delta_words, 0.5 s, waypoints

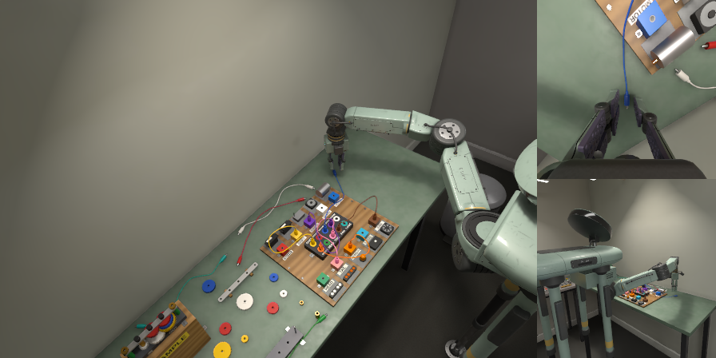R 131 1050 1008, 0 100 0, -99 0 -10, 24. Base. Camera 1129, -10 73 67, 99 14 0

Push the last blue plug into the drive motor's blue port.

R left 3 down 58 away 11 ccw 1 close 3 B500500500
